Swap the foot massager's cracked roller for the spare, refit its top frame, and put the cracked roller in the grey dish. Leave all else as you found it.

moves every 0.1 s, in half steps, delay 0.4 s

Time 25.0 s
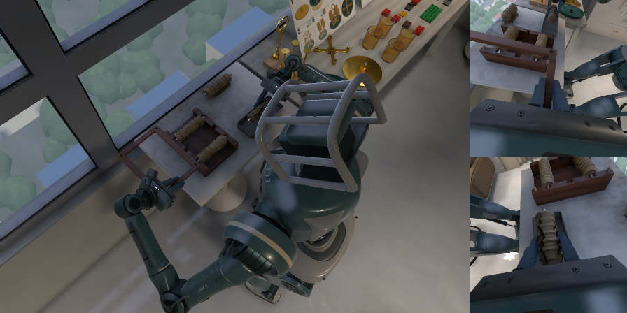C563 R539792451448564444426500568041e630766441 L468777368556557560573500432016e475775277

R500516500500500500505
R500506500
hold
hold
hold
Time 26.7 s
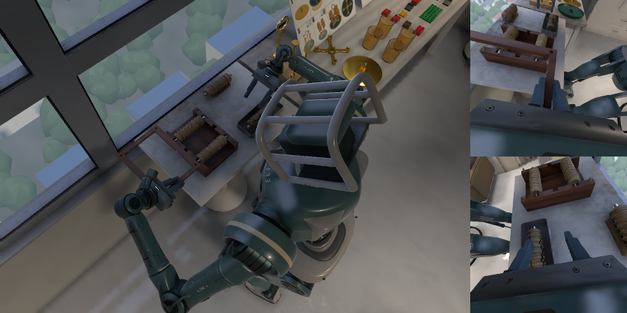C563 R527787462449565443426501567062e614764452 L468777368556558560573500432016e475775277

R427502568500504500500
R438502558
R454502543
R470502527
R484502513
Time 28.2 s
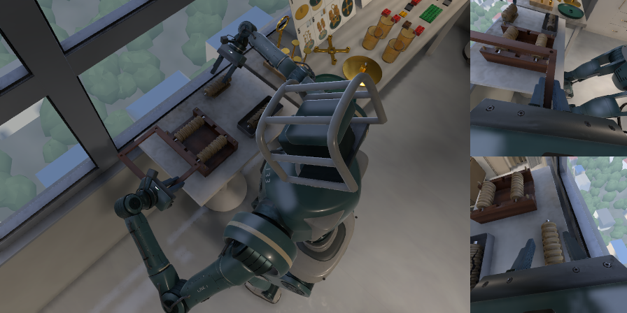C563 R496789489447564444428500569056e573756461 L468777368556557560573500432016e475775277

R501524502
R500514500
hold
hold
R500500500502500499460
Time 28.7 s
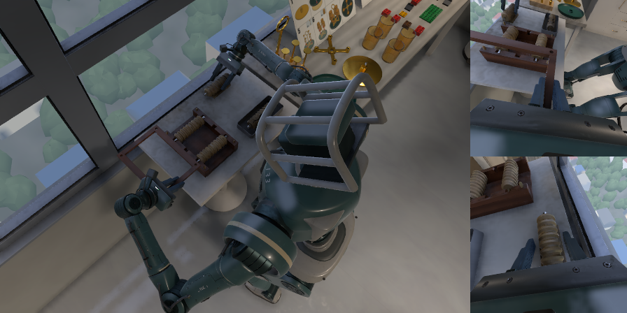C563 R495799488447564444428500569056e571758460 L468777368556557560573500432016e475775277

R500500500502500499460
R501500502500500500460
R500500500501500502460
R500498500501500502490
R500484500500500500490
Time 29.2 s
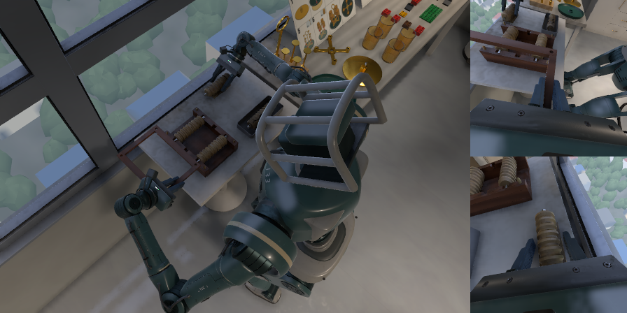C563 R495801488447565445428500569051e571758460 L468777368556557560573500432016e475775277

R500464500498500501490
R500440500
R501426497
R496420479500500500500
R493426457e528512498
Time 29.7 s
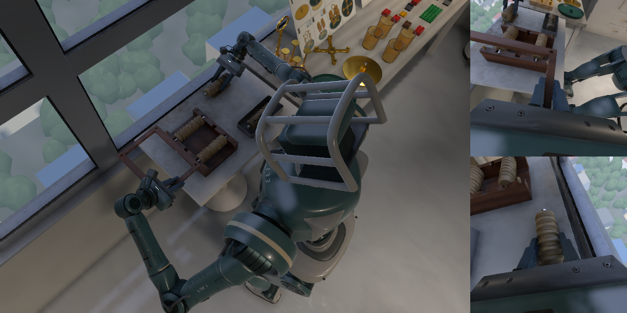C563 R495800488447565445428500569041e571758460 L468777368556557560573500432016e475775277

R492448426501500497500e534530487
R489474404
R486490389
R487496386500498500500
R486498385502498499500
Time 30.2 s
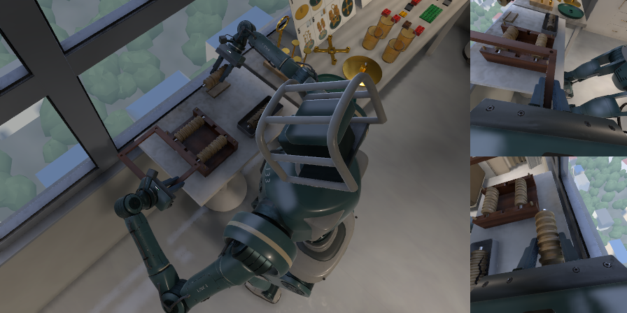C563 R495782484447565445428499569041e577758461 L468777368556557560573500432016e475775277

R484500386
R484500386502500499500
R486500392e496528476
R480504398502498499500e485528474
R474514411
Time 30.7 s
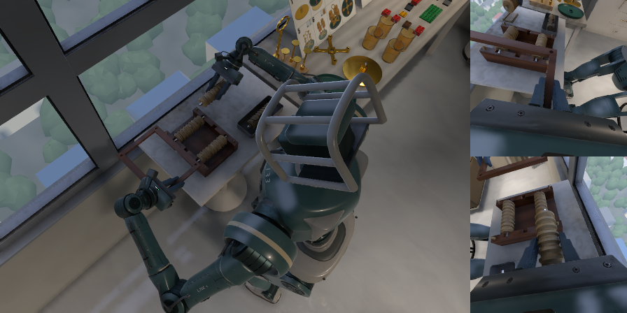C563 R492779453448567447428500569041e586768455 L468777368556557560573500432016e475775277

R468522430
R463528445
R467526462
R476520475
R487510487
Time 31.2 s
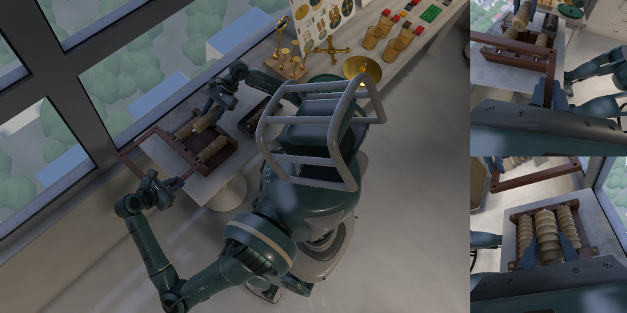C563 R488780429450568447427499569041e584773450 L468777368556557560573500432016e475775277

hold
hold
hold
R502506503
R502512503502500499500
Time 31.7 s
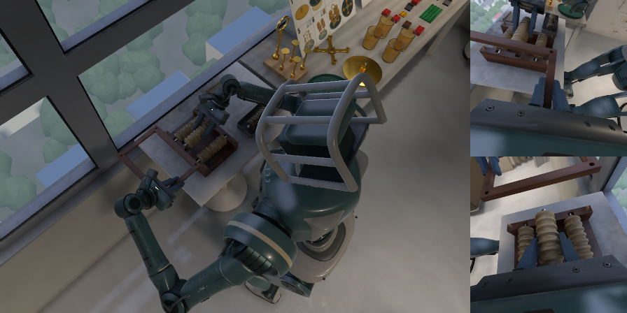C563 R481786419450568447427499569041e578777446 L468777368556557560573500432016e475775277

R504516502
R503512501
R500510500
R497508499
R498508497
R498506497
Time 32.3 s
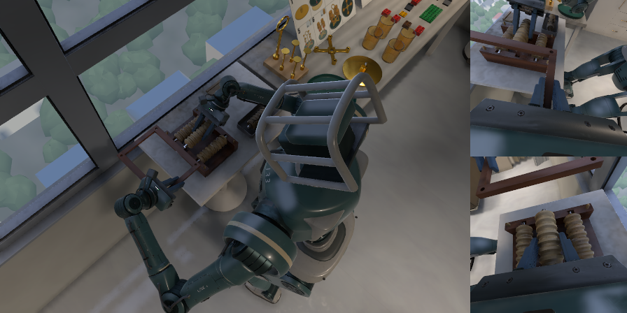C563 R481788419450569447427499569041e579777446 L468777368556557560573500432016e475775277

R499508498498500501500
R500512500497500502500
R501516502493502504500
R502518503494502506500
R501522502
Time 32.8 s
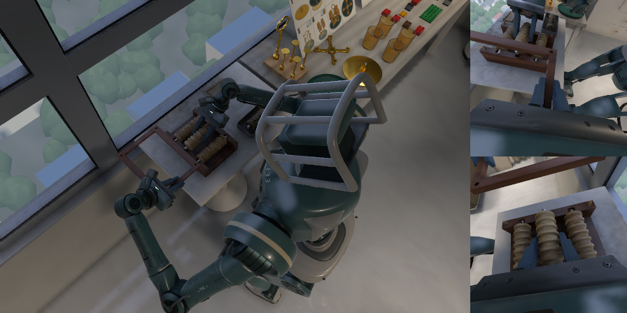C563 R481791419450569448427499569041e579778445 L468777368556557560573500432016e475775277

R502524499
R502514499
hold
hold
hold
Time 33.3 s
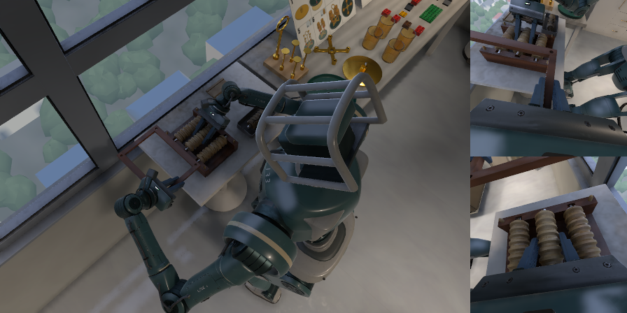C563 R481795420447565446428499569041e582779443 L468777368556557560573500432016e475775277

R502502499500500500510
R502502499500500500507
R500500500
hold
R500492500
R500478500e493500500
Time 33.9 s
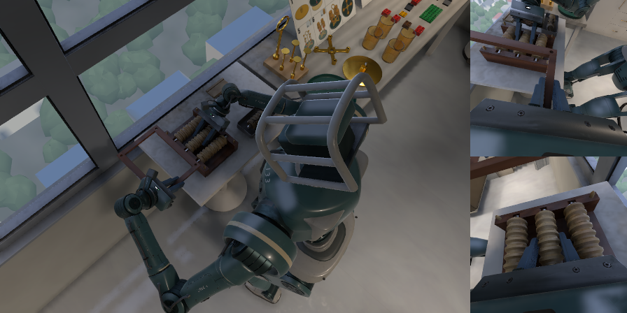C563 R481797419447565445427499569045e583780443 L468777368556557560573500432016e475775277

R500458500 L506498506
R498442501 L514500514
R509434511498500501540 L530502531503500501500
R526434524497500502540 L544502545503498498500
R545442539497498502540 L559502559503498498500
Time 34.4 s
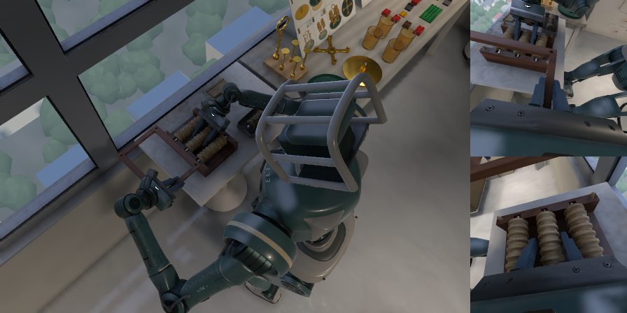C563 R481795419447565445428499569048e582780443 L468777368556557560573500432016e475775277

R564458553495498503540 L567504568503500498500
R575470563493498504540e569484514 L572504575504500499500
R579474565493500504534 L574504578504500499500
R573474562493500504500 L573504574504500499500
R564478553495498503500 L567508568503500498500
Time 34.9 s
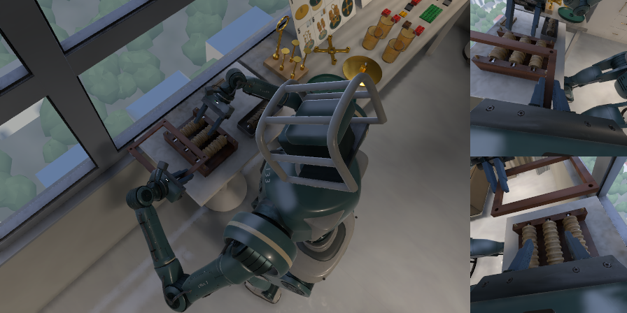C563 R487778425447563444427499569072e587774450 L478778379556556561574500432016e478780286

R550482543497498502500 L555520557503498498500
R536488532 L539536541
R521494517498500501500 L522544522
L508540509503500501500
L500526500
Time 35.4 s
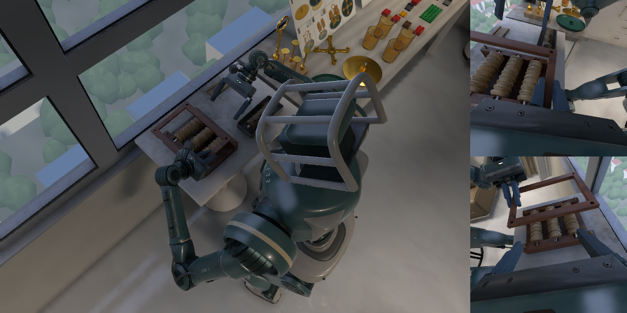C563 R506772441445558440427500568110e603769453 L496780398557553563573501432016e483785300

L499512498
R500500500
hold
hold
L499500498
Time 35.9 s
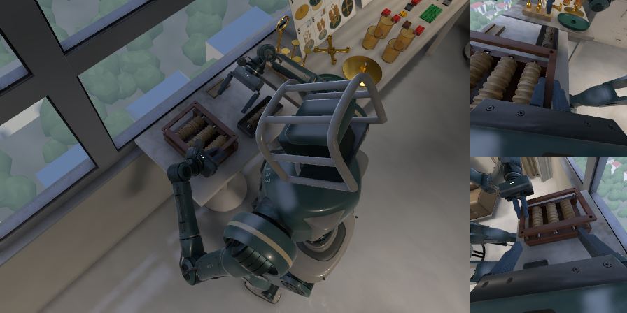C563 R510770444444557440427500568110e605768453 L500789403557552564574502433016e487787300

L501504497498502501500
L501508497
L500508500498502501500
L500508500
L500508500500500500500
L500508500
L500508500
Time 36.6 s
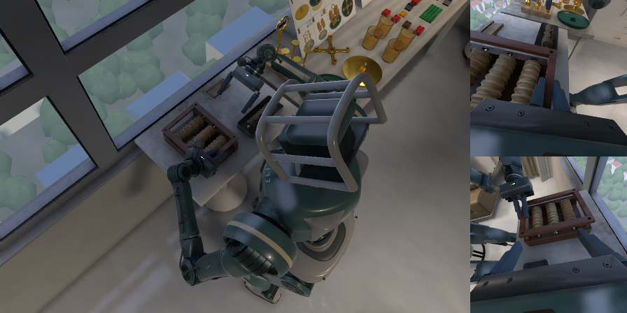C563 R510770444444557440427500568110e605768453 L500790402557553563573501432016e487787300

L503510501
L503512501499500503500
L500512500496500505500
L499512498496500505500
L497510499498500504500
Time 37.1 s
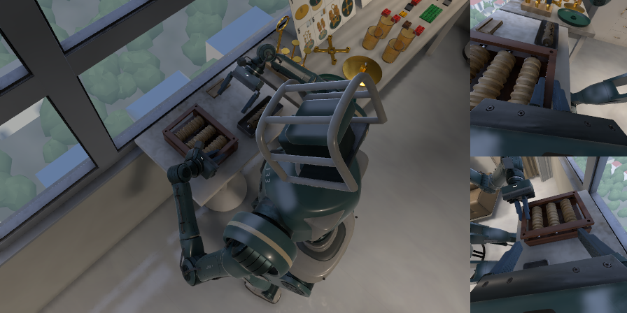C563 R510770444444557440427500568110e605768453 L500793402557553562573501432016e487787300

hold
L500500500498500501500
hold
hold
L500500500500500500510
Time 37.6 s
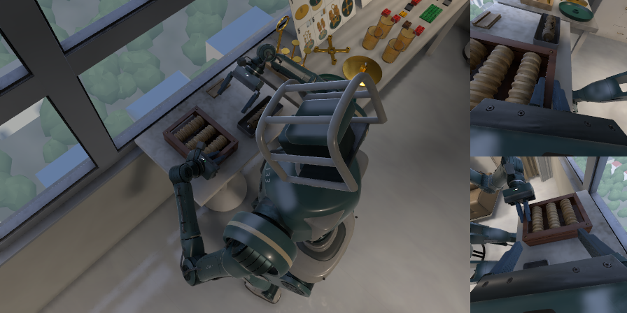C563 R510770444444557440427500568110e605768453 L500796402556557561573501432016e487787300

L500500500500500500508
hold
hold
L500494500
L498482497
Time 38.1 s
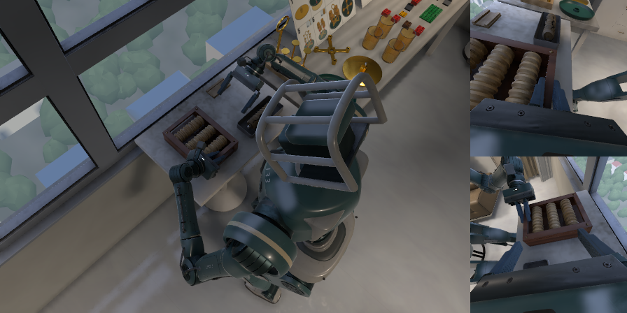C563 R510770444444557440427500568110e605768453 L500796402555557560573501432016e487787300

L494466494
L489452491
L479446480500500500540
L467444465499500498540
L453448452499500498540
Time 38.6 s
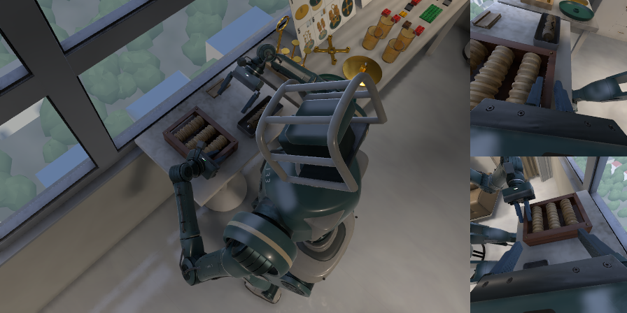C563 R510770444444557440427500568110e605768453 L500794402555557560573501432024e486787300

L445452443500502500540
L446456445500502500540
L451462451500500500540
L463472462500500500540
L472480473500500500539
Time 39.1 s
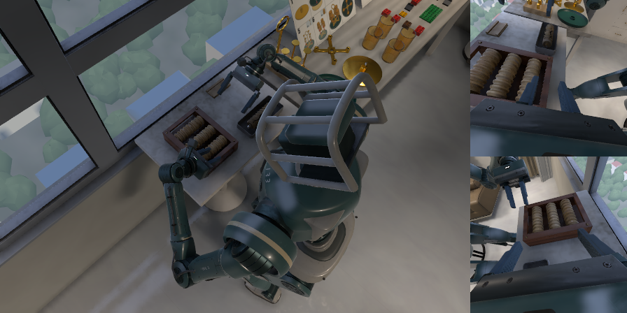C563 R510770444444557440427500568110e605768453 L493781395555557560574500432044e480783297

L483488485
hold
L499500498
hold
hold
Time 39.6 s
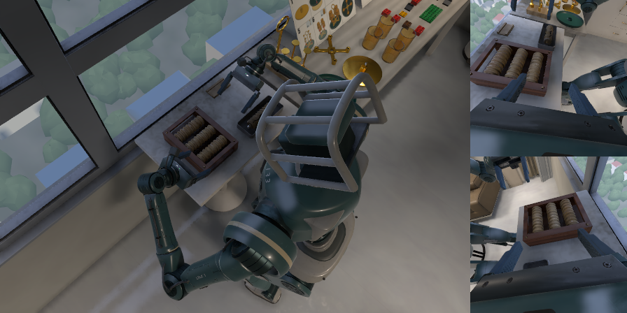C563 R510770444444557440427500568110e605768453 L482771383555557560573501432094e474777289

hold
hold
hold
hold
hold
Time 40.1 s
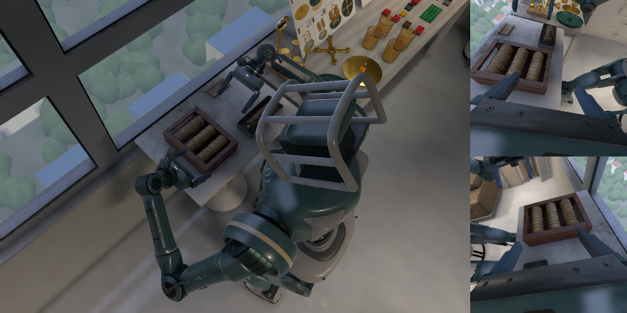C563 R510770444444557440427500568110e605768453 L482771382556557560573501432110e474777289

hold
hold
hold
hold
hold
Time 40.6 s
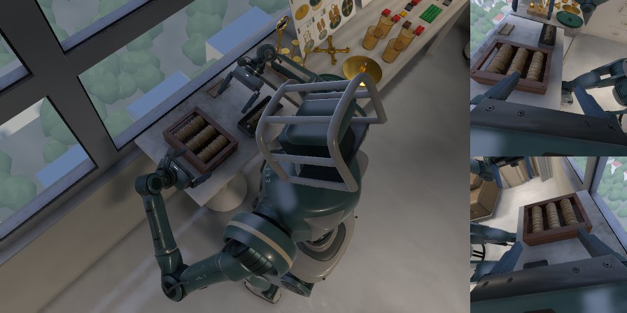C563 R510770444444557440427500568110e605768453 L482771382556557560573501432110e474777289

done
